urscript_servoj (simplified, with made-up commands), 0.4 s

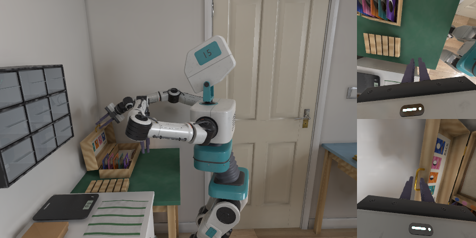R joints 107 1 -118 46 -97 39 -46, 799 -14 273, 80 16 -57, -55 -18 -82, 24. L joints 113 51 -92 120 111 -96 18, 365 195 225, 0 0 -100, -78 -62 0, 14. Torso joints 336. Base. Camera -164 1205 700, 31 -91 -27, -95 -31 -3
right: servoj([1.8743, 0.0218, -2.0532, 0.8093, -1.6844, 0.6723, -0.7954])
right: rq_move(208)
left: servoj([1.9791, 0.8860, -1.6104, 2.0918, 1.9295, -1.6773, 0.3179])
left: rq_move(228)
set_torso([0.336])
set_base([0.000, 0.000, 0.0000])

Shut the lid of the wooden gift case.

right: servoj([1.8193, -0.0265, -2.0321, 0.6864, -1.6528, 0.6592, -0.8809])
left: servoj([1.9788, 0.8862, -1.6104, 2.0914, 1.9295, -1.6770, 0.3171])
set_base([0.000, 0.000, -0.0002])
